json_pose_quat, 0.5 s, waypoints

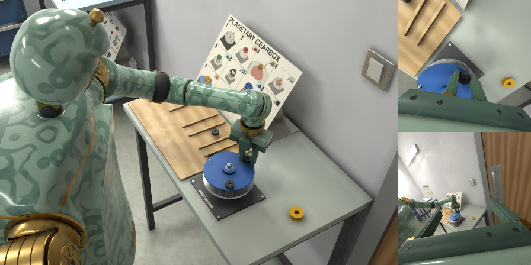R 414 -331 1318, 39 92 -7, 92 -39 -6, 110. L 467 304 906, 0 0 -100, 83 -56 0, 25. Base. Camera 256 -589 1867, 5 73 -69, 100 -7 0
{"right": {"position": [0.414, -0.331, 1.318], "rotation": [0.394, -0.621, -0.386, -0.557], "gripper": 0.110}, "left": {"position": [0.467, 0.304, 0.906], "rotation": [0.001, -0.883, -0.469, 0.002], "gripper": 0.025}, "base": [0.000, 0.000, 0.000]}

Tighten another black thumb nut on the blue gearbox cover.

{"right": {"position": [0.414, -0.332, 1.318]}, "left": {"position": [0.467, 0.303, 0.908], "rotation": [-0.001, -0.995, 0.102, 0.002], "gripper": 0.000}}
